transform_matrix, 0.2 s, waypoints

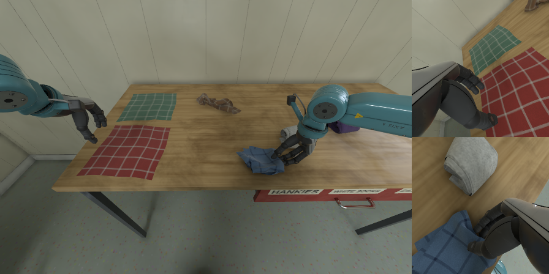R 512 -245 828, 0 57 -82, 1 -82 -57, 19, tips 15 29 125, 21 63 125, 4 64 125. L 533 320 932, 0 -1 -100, -98 -18 0, 54, tips 15 -12 124, 21 -81 125, 4 -81 126. Base. Head 0 45. Camera 210 0 1228, 71 0 -71, 0 -100 0
right matrix: 1.000 0.008 0.000 0.512 0.006 -0.819 0.574 -0.245 0.004 -0.574 -0.819 0.828; gripper: 0.019; thumb: 0.015 0.029 0.125; index: 0.021 0.063 0.125; middle: 0.004 0.064 0.125
left matrix: 0.175 -0.985 -0.003 0.533 -0.985 -0.175 -0.009 0.320 0.009 0.005 -1.000 0.932; gripper: 0.054; thumb: 0.015 -0.012 0.124; index: 0.021 -0.081 0.125; middle: 0.004 -0.081 0.126
base: 0.000 0.000 0.000
head: 0.000 0.784

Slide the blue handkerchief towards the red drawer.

right matrix: 1.000 0.007 0.000 0.512 0.006 -0.819 0.573 -0.246 0.004 -0.573 -0.819 0.829; gripper: 0.026; thumb: 0.015 0.027 0.125; index: 0.021 0.067 0.125; middle: 0.004 0.067 0.125
left matrix: 0.175 -0.985 -0.003 0.533 -0.984 -0.175 -0.009 0.320 0.009 0.005 -1.000 0.931; middle: 0.004 -0.081 0.125
